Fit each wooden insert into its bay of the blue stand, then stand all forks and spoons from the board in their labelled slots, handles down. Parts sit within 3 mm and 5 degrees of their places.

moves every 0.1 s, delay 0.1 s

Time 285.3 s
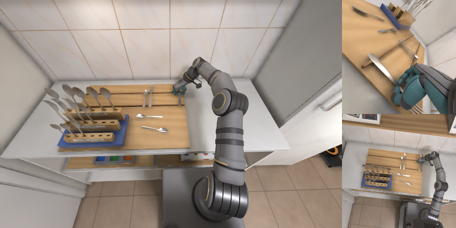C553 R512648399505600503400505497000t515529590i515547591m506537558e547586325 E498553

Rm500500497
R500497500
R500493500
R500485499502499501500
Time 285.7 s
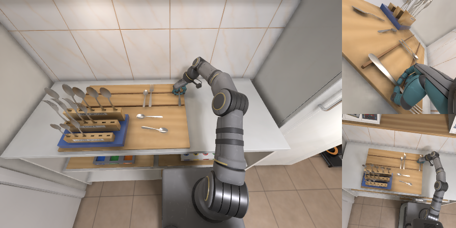C553 R512648399505600503400505497000t515529590i516547592m506537555e547586325 E498553

R498478498506499501500
R493471494512499500500
R485467488518500498500
R477465482522501496500
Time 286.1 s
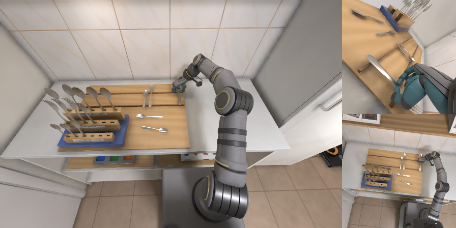C553 R510642398504599510400505496000t514529590i516546592m506537555e548581323 E498553

R469466476524503494500
R463468470524504493500
R458469466525504492500t501503499i500496499
R454470461525504493500
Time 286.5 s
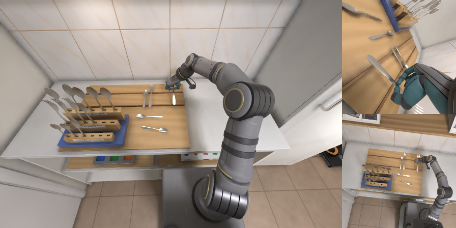C553 R501631392511593535401511501000t514529590i516546592m506537555e546565309 E498553

R452470458525503494500
R450470455525502495500
R450470453525500497500t501504499i501496498
R450470452525498499500
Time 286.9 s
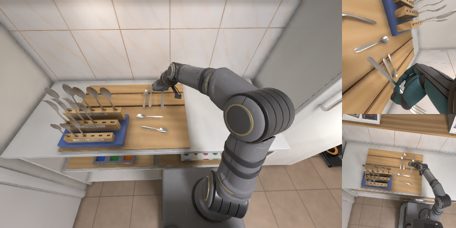C553 R486622381518580557402516509000t515529590i516546592m506537555e539553291 E498553

R451470451525495502500
R452471452525493504500
R454473452524491505500
R457475454523489506500
